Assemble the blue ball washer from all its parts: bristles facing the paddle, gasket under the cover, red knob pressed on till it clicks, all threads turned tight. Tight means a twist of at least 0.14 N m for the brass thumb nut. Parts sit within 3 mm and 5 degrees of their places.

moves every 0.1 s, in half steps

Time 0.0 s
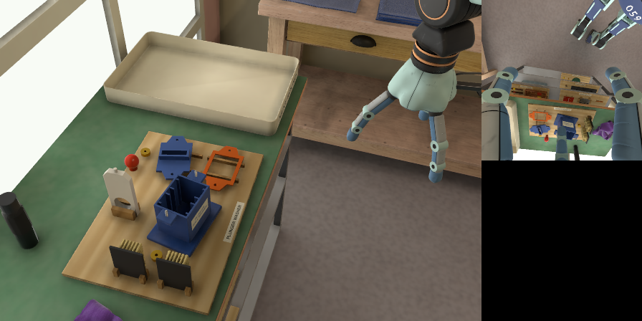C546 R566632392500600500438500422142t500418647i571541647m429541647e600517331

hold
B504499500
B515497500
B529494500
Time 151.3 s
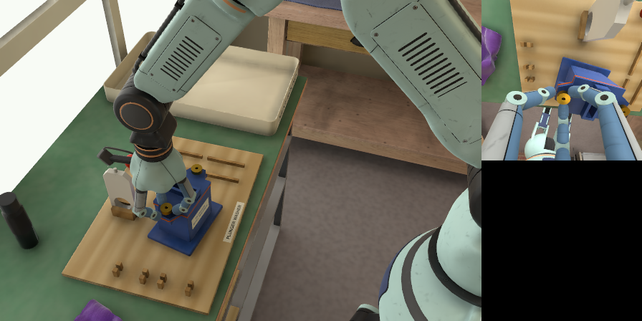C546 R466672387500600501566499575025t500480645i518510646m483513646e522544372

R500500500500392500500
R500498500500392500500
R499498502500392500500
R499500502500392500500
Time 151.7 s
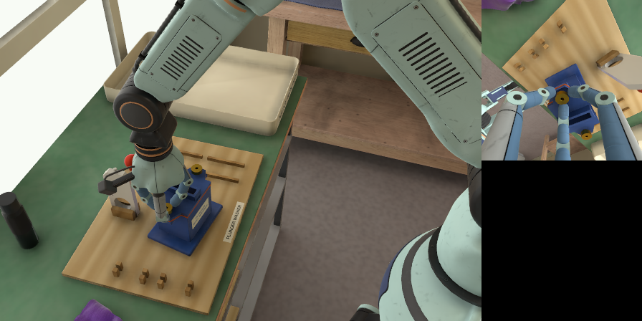C546 R466671387500600501491499600025t500480645i518510646m483513646e522543372

R500500500498392499500
R500500500498400499500t500499500
R500500500500438500500i501501500m499499500
R500500500500478500500
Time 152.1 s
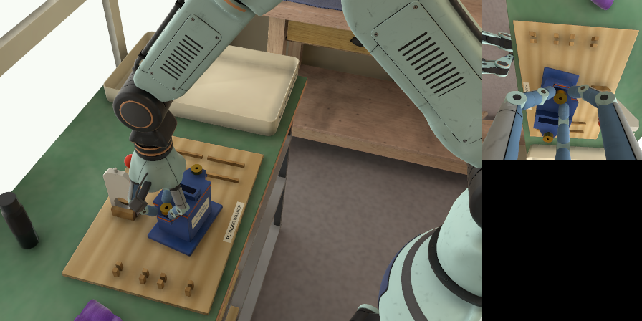C546 R466671387500600500426500567025t500480645i518510645m484513646e522544373

Rt500498501i501501501m498499501
Ri501501501m497499501
R500500500500502500500t500503501i497499501m502496501
R500500500500508500500i496498500
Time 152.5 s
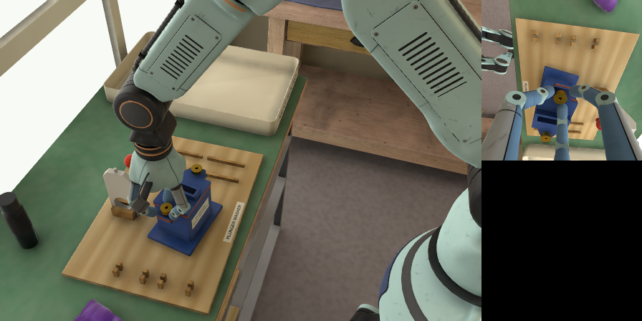C546 R466671387500600500423500564028t500478646i519511646m482512646e522544373

R500500500500518500500t500505500m504497500
R500500500500548500500m501499499
R500500500500580500500t500503498i496498498m505496497
R500500500500594500500t500503498i496498498m505495497
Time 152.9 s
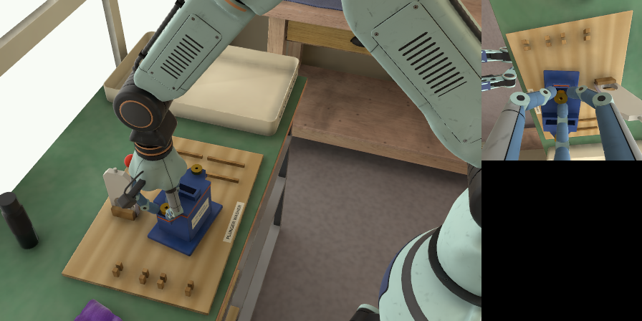C546 R466671387500600500450500587020t500482647i515509646m484511647e522544373

R498500499500596500500t500503498i496498498m505494497
R500500497500596500500t500504498i496498498m506494497
R500502497502596501500t500505498i495497498m507493496
R500502497502596501500t500505498i494496497m508492495
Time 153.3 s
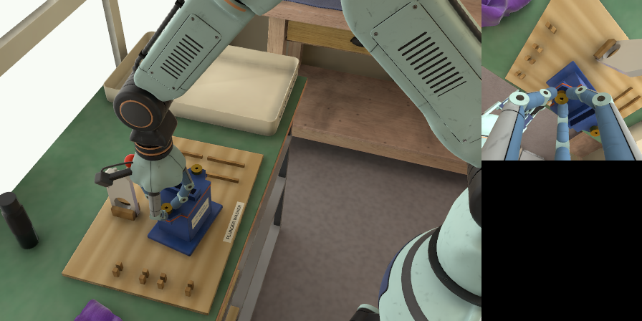C546 R466671387500600500520500598019t500483646i514508645m485511646e522544373

R500502497500596500500t500505498i493496496m509490495
R500502497500596500500t500506498i491495496m509489495
R500502497500590500500m508489495
R500502497500556500500i490496496
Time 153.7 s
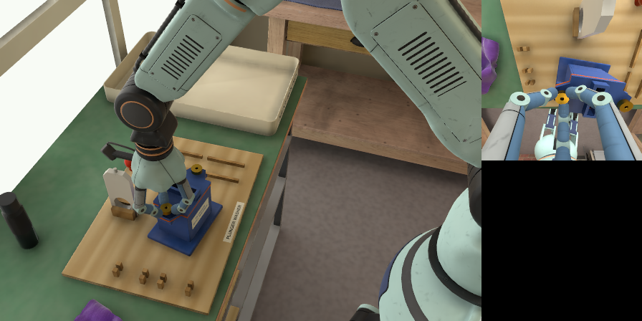C546 R466672388500600500579500562017t500484646i515507645m487512646e522544373

Ri489497495m506488495
hold
Ri489498495m506487495
Rt500508496i486496493m508485493
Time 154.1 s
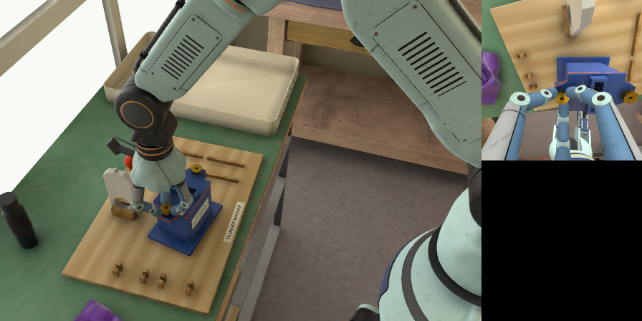C546 R466672388500600500584500554017t500484646i515507645m487512646e522544373

R498502496500502500500t500515491i477491486m517480486
R498502496500508500500t500520488i472488480m524477480
R498502496500534500500
R498502496500554500500i472488481
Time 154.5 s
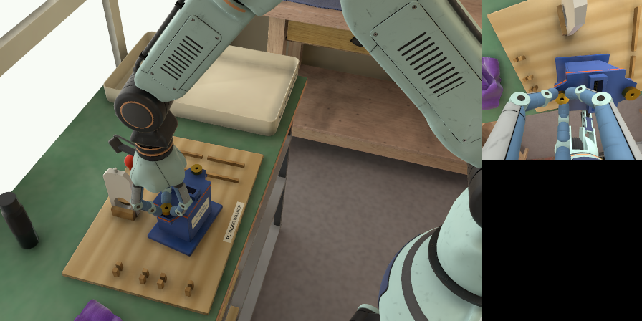C546 R466672388500600500587500549015t500485645i514507644m487511646e521544373

R498502496499540502500m523476480
Rm522475480
R498500496500502500500i471490481
hold
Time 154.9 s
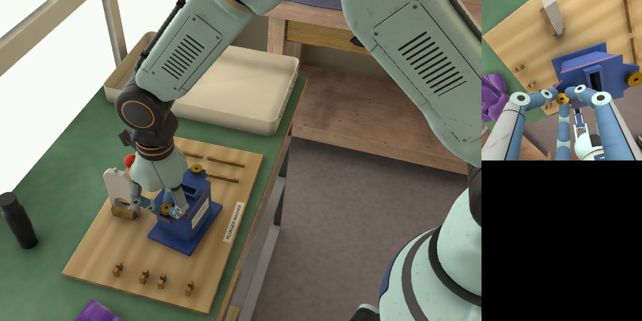C546 R466672388500600500596500527015t500485645i514506644m489512645e522544373

R498502496500500500500
R498502496500504500500t501523486i467488476m525472475
R498500496500520500500t501526483i463486471m528470470
R498500496500534500500i463486470m529470469
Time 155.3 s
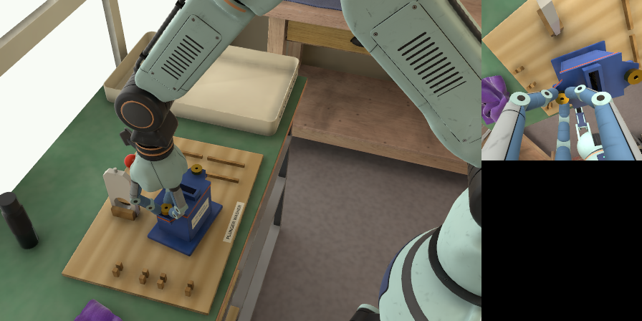C546 R466672388500600500598500521015t500485645i514506644m489512645e522544373

R498502496500526500500i462486470m529469469
Rt501527482i462487470
R498500496500502500500
hold
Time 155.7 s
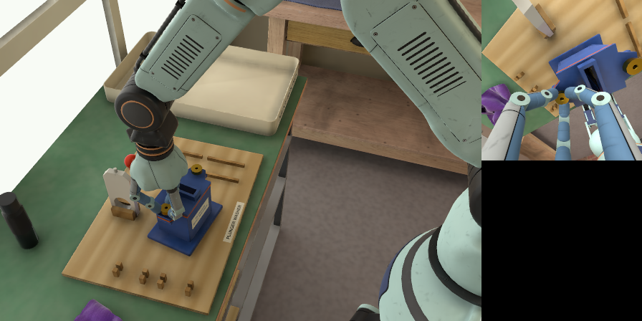C546 R466672388500600500600500509015t500485645i514506644m489512645e522544373

R498500496500502500500t501527482m528468468
R498500496500514500500
R498500496500524500500
R496500495500518500500t501527482i462488469m528467468
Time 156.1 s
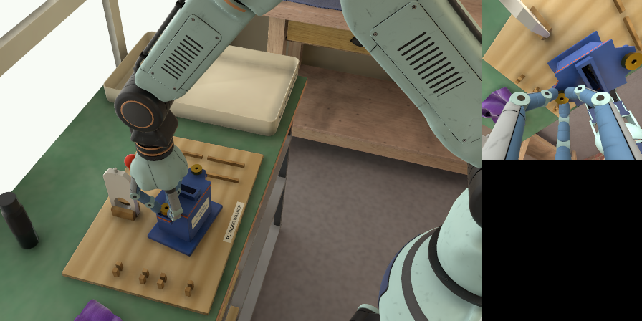C546 R466672388500600500600500502015t500485645i514506644m489512645e522544373

hold
Rt501527482i461489469m527467468
Rt501527482i462488470
Rt501521487i470487478m525474476
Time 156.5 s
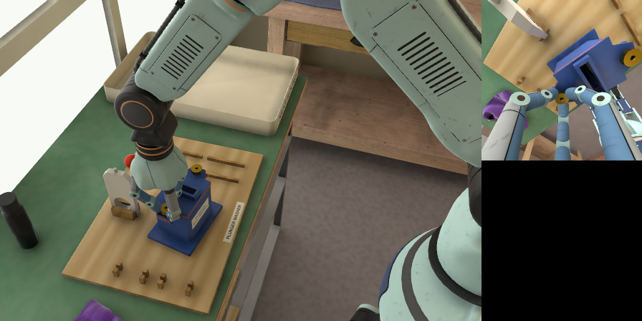C546 R466672388501600500600499497015t500485645i513507644m488511645e521544373

R496500495502498501500t500508497i489496495m509491495
R496498495502494501500t500499500i501500500m500501500
R498498496499490502500t500497500i502501500m497501500
R498500496499480502500
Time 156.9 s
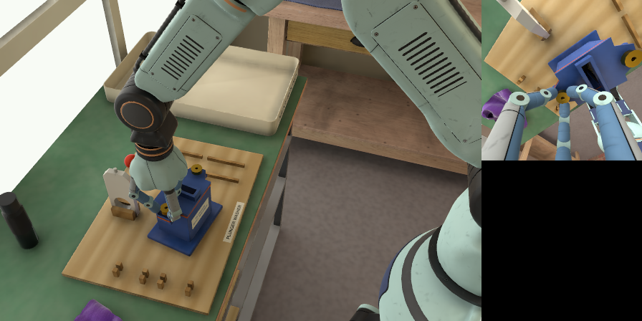C546 R466672387500600500600500500020t500483645i517508646m487513646e522544373

R498500499500452500500t500498500i500500499
R498500499500424500500t500499500i499500499m499500500
R500500500500412500500
R500500500500408500500i498498499
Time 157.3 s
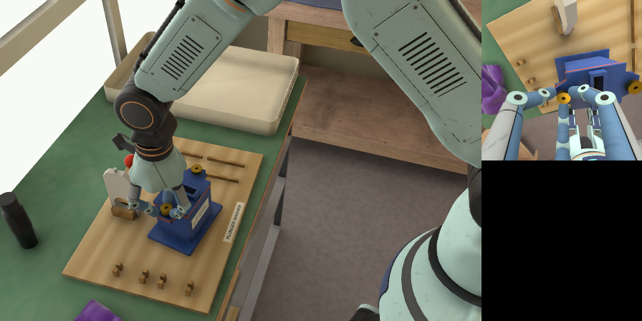C546 R466672387500600500588500547023t500481645i517510645m485512646e522544373

R500500500500408500500
R500498500500410500500
R500498500500408500500
R500500500500410500500
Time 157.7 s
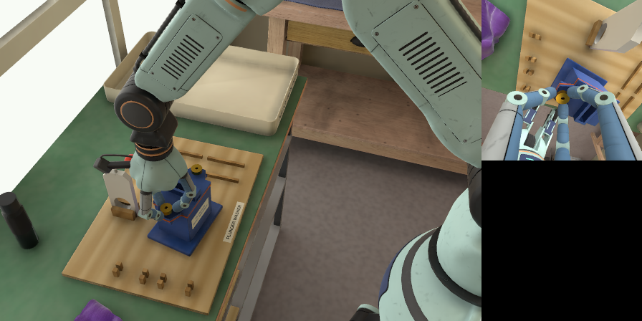C546 R466671387500600500538500593023t500481645i516509645m484512646e522543373

R500500500500410500500i500499500m502501499
R500500500500416500500
R500500500500446500500m502501499
hold
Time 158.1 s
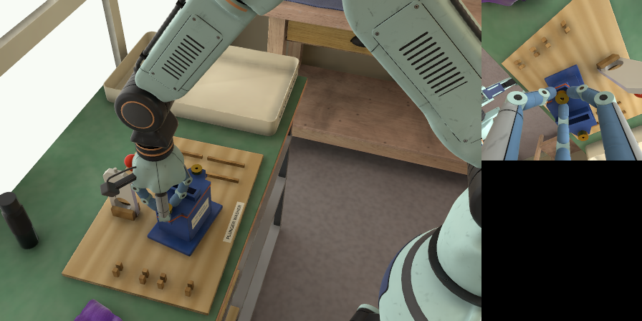C546 R466671387500600500482500598023t500481645i516508645m484513646e522543373

Rm503500499
hold
Rt500502502i499501502m497498501
R498500499500502500500m496498501
R498500499500504500500t500503501i498500501m496498501
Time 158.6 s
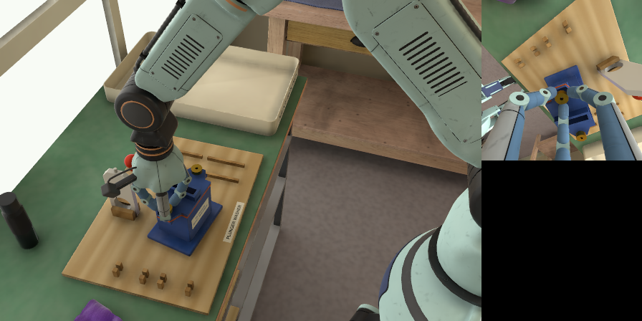C546 R466671387500600500481500598022t500482646i516509646m484513646e522543373

R500500500500508500500t500503500i496498501
R500502500500512500500t500506497i493496497m506495497
R500502500500522500500t500513493i484491490m517489491
R500502500500532500500t500514493i484491489m518489491
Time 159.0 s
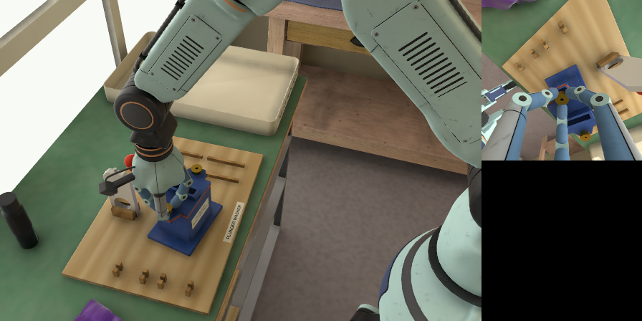C546 R466671387500600500489500599018t500485646i513507646m482511646e522544372

R502502501500546500500t500515492i482490488m519488489
R502502501500554500500t500518490i478490486m521486487
R500502500500538500500t500519489i476491484m521484485
Rt500521487i472491481m523481482
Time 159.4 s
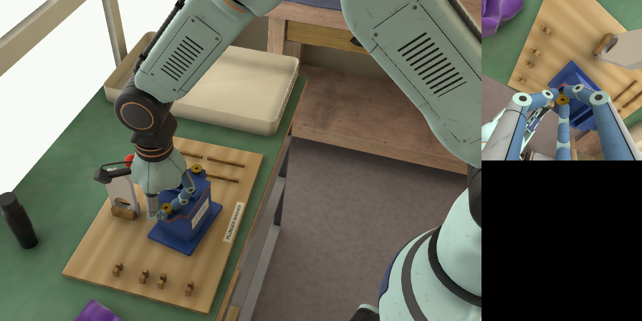C546 R466672387500600500524500597015t500487645i514503645m486513645e522544373

Rt500519488i473493483m521480484
Rt500520487i471493481m522478482
R502500501500504500500t500525484i466490475m527475476
R502500501500526500500t500527482i464490472m529473473
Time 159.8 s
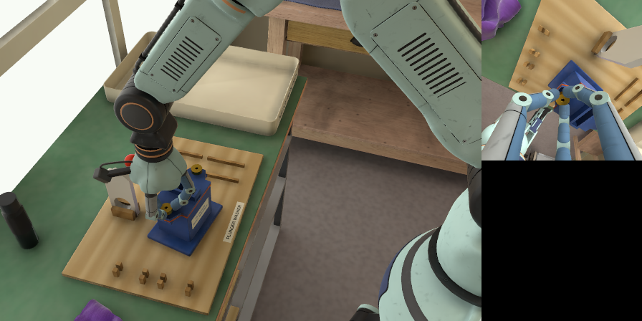C546 R466672387500600500526500597014t500487645i514502644m486513645e521544373

R502500501500544500500i463490472m529473472
R502500501500532500500i464492473
R502500501500512500500t501526482i463494473m526470473
Rt501526483i463496474m525469474
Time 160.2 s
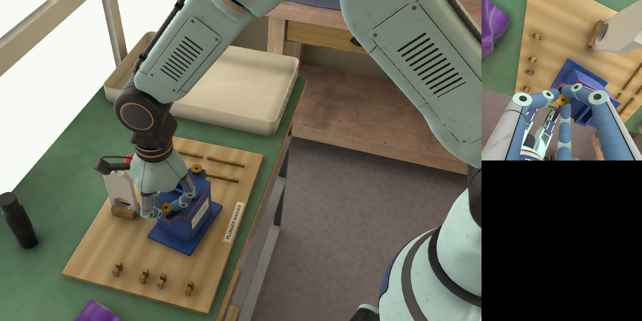C546 R466672387500600500545500589014t500488644i514500644m488514644e521544373

R500500500500502500500
Rt501525483i463497475m524468474
hold
Rt501520488i469496481m522474480
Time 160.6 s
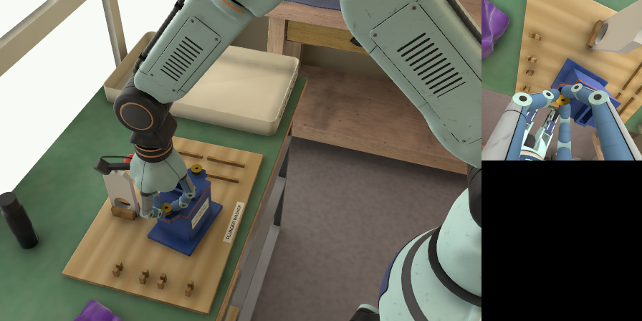C546 R466672387500600500546500589014t500488644i514500644m488514644e521544373

R502498501t500507497i490498496m508492496
Rt500499500i501500500m500501500
Rt500497500i502502500m497502500
Rt500496499i503503499m495502500
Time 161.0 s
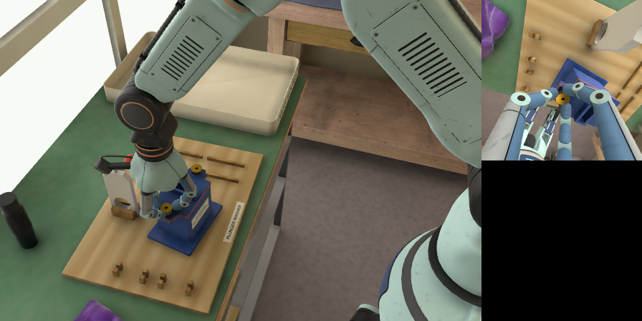C546 R466672387500600500546500589019t500485645i517501645m487516645e522544373

Rt500487500i509510500m487503501
Rt500487501i511511501m489500501
Rt500491501i506510502m494498501
Rt500497501m498497501
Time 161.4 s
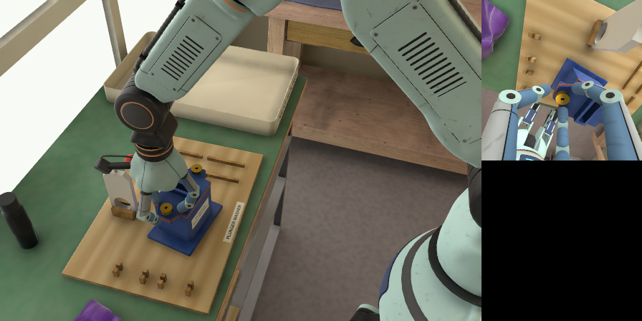C546 R466672387500600500546500589041t500472646i526512646m476516646e522544373

Ri499503501
hold
hold
R500496500
R500484500
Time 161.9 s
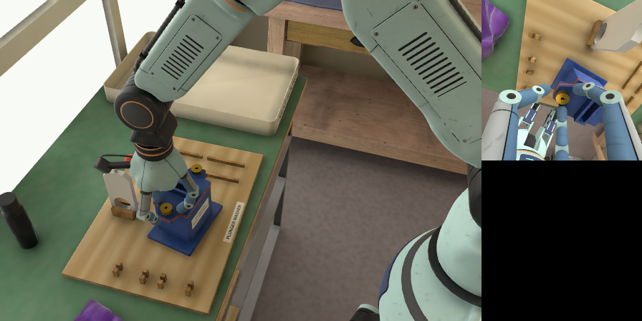C546 R466671387500600500546500589041t500471646i525514646m476514646e522544373

R496472502
R475456519500494500500
R452446539500488500500
R436456554500484500500
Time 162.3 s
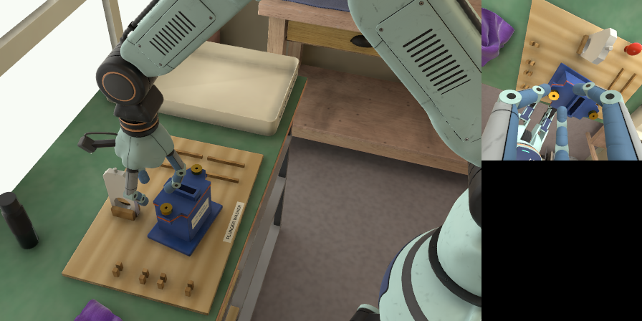C546 R459661393500600500541500591041t500471646i525514646m476514646e523542373

R423468564500482500500
R418478563500482500500
R427488560500484500500
R452506539502490501500
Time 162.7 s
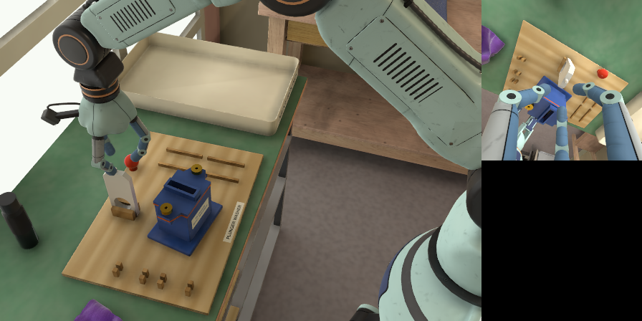C546 R443657406500600500529500596041t500471646i525514646m476514646e516553379

R475518519
R492514507502498501500
R499506502
hold
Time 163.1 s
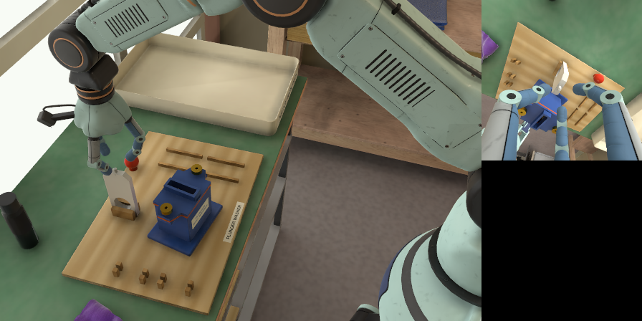C546 R441660407500600500527500596041t500471646i525514646m476514646e513557380

hold
hold
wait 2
R500510500
R500520500
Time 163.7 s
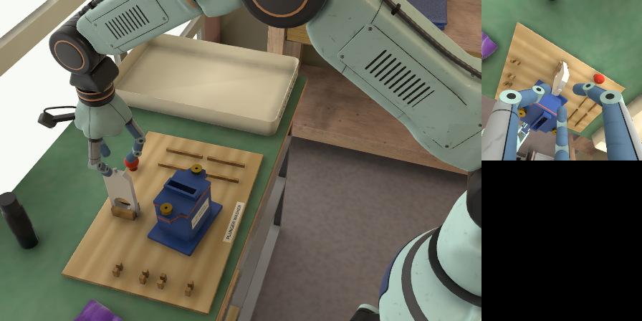C546 R441661407500600501528500596041t500471646i525514646m476514646e513557380

R500532500499500502500
R500542500
R499538502
R499524502
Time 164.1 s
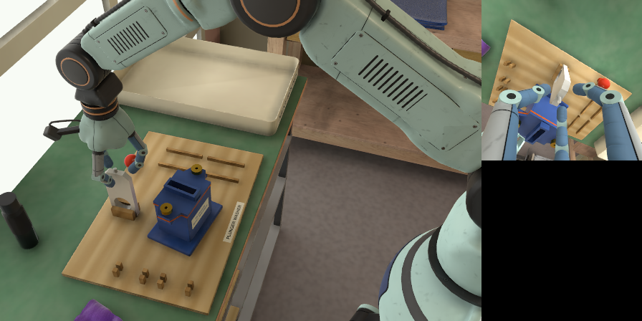C546 R441668407499600500528500596041t500471646i525514646m476514646e511561381

R500512500
hold
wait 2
Rt500504502i496498501m503498501
hold
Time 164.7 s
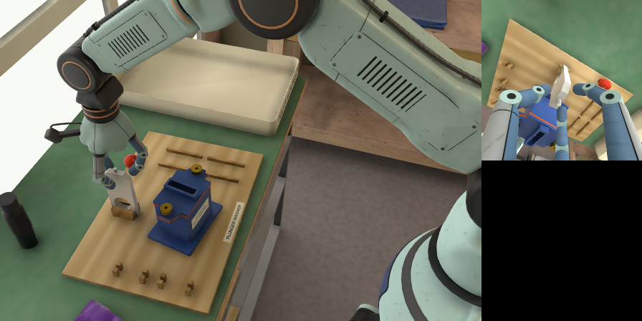C546 R441670407499600500528500596040t500472647i524514647m476514647e511562381

Rt500504502m503498501
Rt500507500i496498501m503498501
Rt500508499m504498501
Rt500509498i496498500m504498500
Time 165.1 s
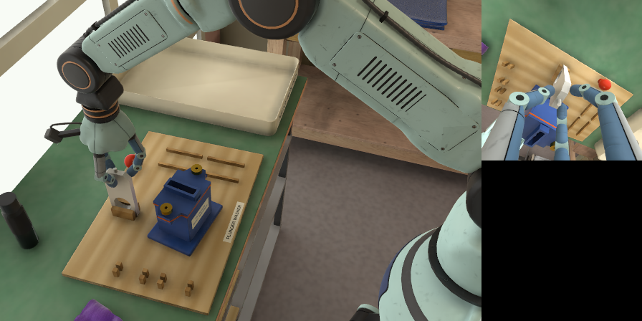C546 R441670407499600500528500596030t500479648i520512648m479512648e511561381

Ri495497499m505497499
Rt500504499i495497499m506497499
Rt500503499i495497499m505497499
Rt500505499i495497499m505496499
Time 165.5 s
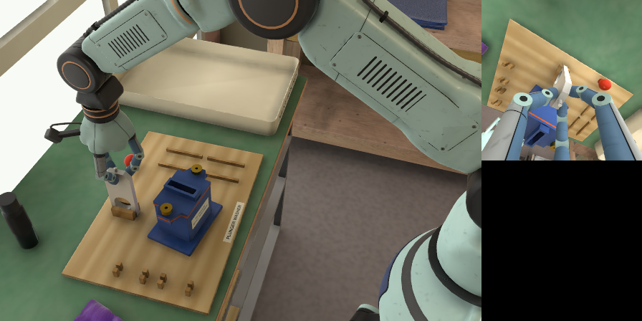C546 R441670407499600500528500596019t500485647i516510648m484510648e511561381

Rt500506498i495497499m506495498
Rt500507497i495496498m506494497
Rt500508496i494495497m507494496
R500490500i493494496m507493496
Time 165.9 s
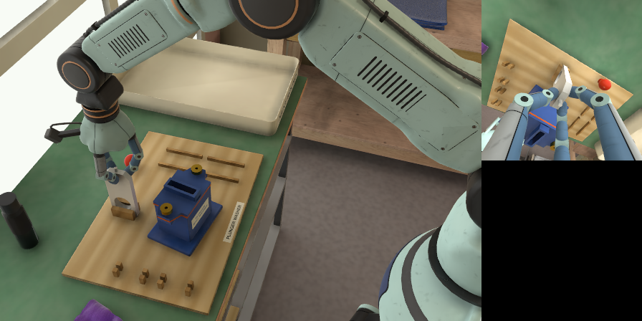C546 R441670407499600500528500596017t500486647i515509648m485509648e511561381

R500478500t500508496i493493496
R500468500
R500458500
R503438500500502500500
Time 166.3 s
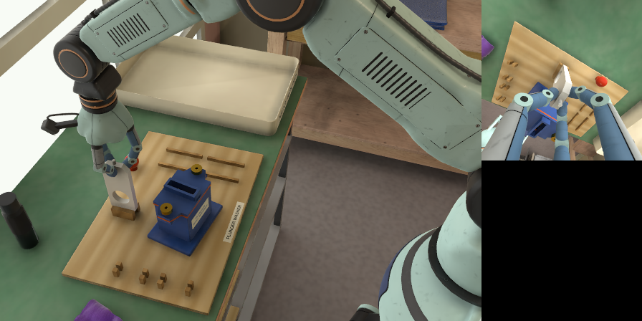C546 R441663407499600500528500596016t500486647i515509648m486509648e513558380

R508420499500506500500
R524408495500508500500
R539408492498510499500
R560422488498512499500
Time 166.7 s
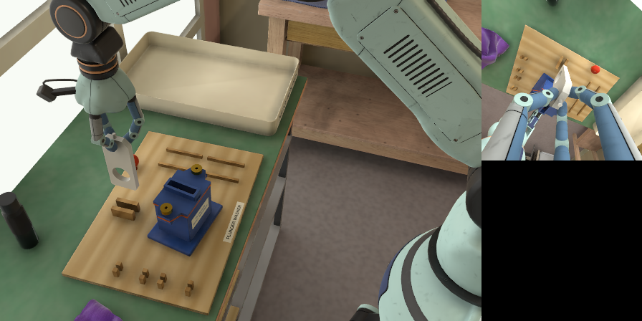C546 R446645406499600500533500594016t500486647i515509648m486509648e521547378

R581442484500514500500
R593462481500512500500
R596476480498510499500
R581500484500510497500
